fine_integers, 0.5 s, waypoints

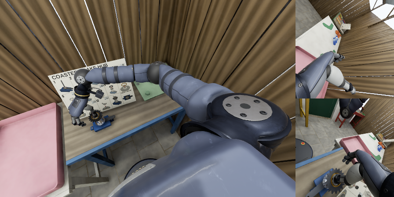R 485 57 998, 1 -2 -100, -35 94 -2, 47, tips 24 17 125, 24 79 125, 6 79 125, -10 40 66, -21 40 59. L 469 441 1343, 100 1 8, -2 -92 40, 96, tips 15 12 123, 21 -106 124, 4 -106 125, -13 -107 122, -28 -104 102. Base. Head -36 55. Camera 100 -46 1519, 47 -34 -81, -59 -80 -1
48509,5702,99796,-5505,30898,-311,4720,2425,1707,12462,2386,7928,12542,618,7925,12549,-1014,4042,6606,-2132,3952,5919,46859,44127,134266,19146,4049,20688,9600,1501,1196,12309,2112,-10566,12424,397,-10619,12530,-1257,-10690,12154,-2816,-10437,10222,0,0,0,-6359,9532

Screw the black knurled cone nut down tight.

49183,3599,98504,-6929,30626,4,3693,1509,2261,12432,2387,7450,12546,615,7434,12548,-1018,4046,6623,-2101,3954,5918,47626,44350,133886,19206,4080,20623,9600,1501,1195,12310,2112,-10563,12425,397,-10616,12531,-1257,-10692,12153,-2816,-10435,10223,19,0,7,-6335,9536
